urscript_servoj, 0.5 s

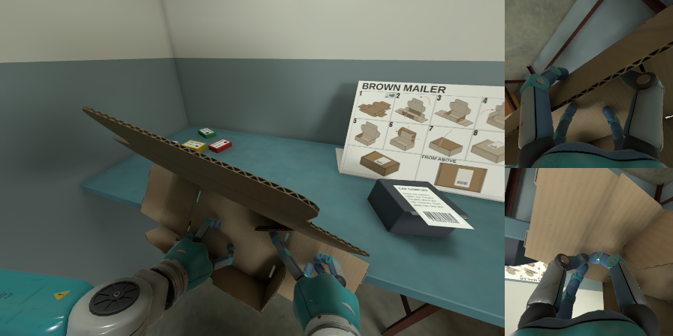R joints 29 16 -90 102 -34 -86 35, 341 -21 794, 87 11 -49, 14 88 45, 90, tips 0 -10 123, 10 0 123, 0 94 110, -10 0 123. L joints 5 37 -70 113 -42 -70 0, 329 189 763, 84 1 -54, -2 100 -1, 78, tips 0 55 123, 46 0 123, 0 -37 123, -40 0 120. Torso joints 505. Base. Head 21 35. Camera 154 31 1118, 77 29 -56, 35 -94 0
servoj([0.4975, 0.2780, -1.5728, 1.7746, -0.5957, -1.5073, 0.6162]) # right
rq_move(73) # right
set_thumb([0.000, -0.010, 0.123]) # right
set_index([0.010, 0.000, 0.123]) # right
set_middle([0.000, 0.094, 0.110]) # right
set_ring([-0.010, 0.000, 0.123]) # right
servoj([0.0915, 0.6478, -1.2222, 1.9740, -0.7318, -1.2195, 0.0065]) # left
rq_move(98) # left
set_thumb([0.000, 0.055, 0.123]) # left
set_index([0.046, 0.000, 0.123]) # left
set_middle([0.000, -0.037, 0.123]) # left
set_ring([-0.040, 0.000, 0.120]) # left
set_torso([0.505])
set_base([0.000, 0.000, 0.0000])
set_head([0.3609, 0.6026])

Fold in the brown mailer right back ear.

servoj([0.4516, 0.3347, -1.6157, 1.7421, -0.6509, -1.4538, 0.6906]) # right
rq_move(61) # right
set_index([0.011, 0.000, 0.123]) # right
set_middle([0.000, 0.100, 0.105]) # right
servoj([0.1230, 0.6396, -1.1957, 1.9450, -0.6738, -1.2029, 0.0013]) # left
set_thumb([0.000, 0.053, 0.124]) # left
set_index([0.039, 0.000, 0.123]) # left
set_middle([0.000, -0.038, 0.123]) # left
set_ring([-0.045, 0.000, 0.123]) # left
set_base([0.000, 0.000, 0.0002])
set_head([0.3603, 0.6039])
